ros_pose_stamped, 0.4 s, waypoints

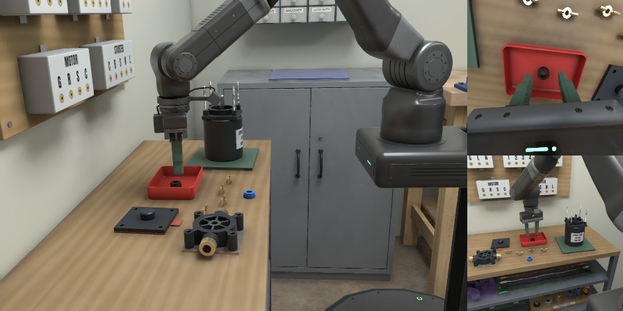R 616 195 57, 0 0 -100, -17 99 0, 42. Camera 439 1136 370, 6 -95 -30, -100 -5 -3
pose: {position: {x: 0.6158, y: 0.1946, z: 0.0567}, orientation: {x: -0.087, y: 0.996, z: 0.000, w: 0.001}}
gripper: {position: 0.0417}

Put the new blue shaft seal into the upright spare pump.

pose: {position: {x: 0.4830, y: 0.2363, z: 0.0691}, orientation: {x: 0.000, y: 1.000, z: -0.002, w: -0.001}}
